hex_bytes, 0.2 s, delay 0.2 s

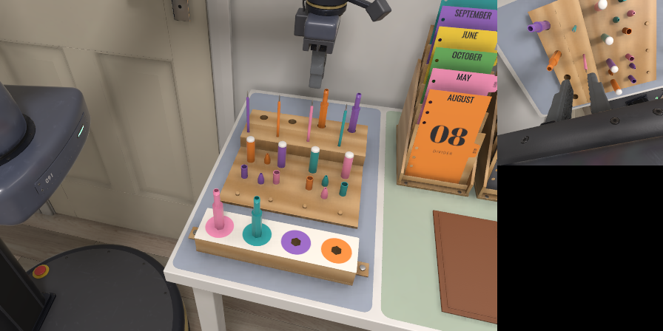R 116 370 622, -1 100 -1, -27 -1 -96, 23. Base. Camera 537, -1 69 73, 100 2 0

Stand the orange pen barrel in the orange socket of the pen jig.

83C74F892800800800CA7800800800
